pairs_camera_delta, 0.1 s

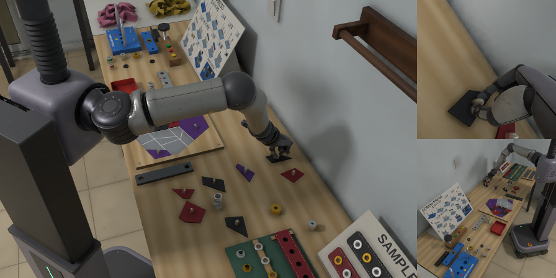R 236 53 1390, 1 73 68, 89 -32 33, 2, tips 12 28 104, 13 48 105, 5 37 56, -8 34 50. Base. Camera 1002, -1 -73 -68

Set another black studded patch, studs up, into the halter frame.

position x=-9 y=-25 z=-19 rotation rx=+0.2 ry=-3.2 rz=-2.9 grip=-2 thumb thumb_x=+1 thumb_y=+5 thumb_z=-1 index index_x=+1 index_y=-5 index_z=-1 middle middle_x=+0 middle_y=+0 middle_z=+0 ring ring_x=+0 ring_y=+1 ring_z=-1 | base forward=+0 left=+0 turn_left=+0.0
